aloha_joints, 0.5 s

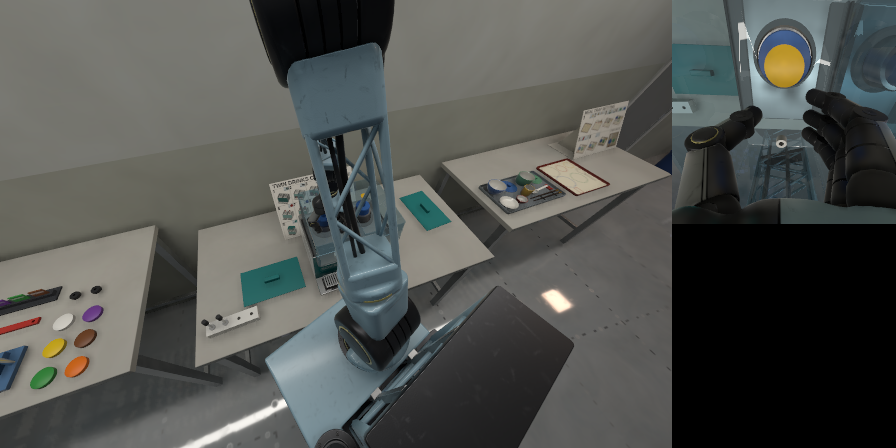R joints -5 16 -31 138 18 29 69, 450 -165 298, 1 0 -100, -33 -94 -1, 56, tips 0 -42 177, 30 36 178, 0 37 178, -30 39 179. Torso joints 587. Base. Camera 0 156 992, 49 -39 -78, -62 -79 0
[-0.082, 0.282, -0.534, 2.401, 0.310, 0.506, 1.200, 0.37, 0.000, -0.042, 0.177, 0.030, 0.036, 0.178, 0.000, 0.037, 0.178, -0.030, 0.039, 0.179, 0.587, 0.000, 0.000, 0.000]

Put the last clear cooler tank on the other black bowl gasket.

[-0.056, 0.311, -0.507, 2.408, 0.350, 0.470, 1.164, 0.52, 0.000, -0.050, 0.175, 0.030, 0.041, 0.178, 0.000, 0.042, 0.178, -0.030, 0.043, 0.178, 0.587, 0.000, 0.000, 0.000]
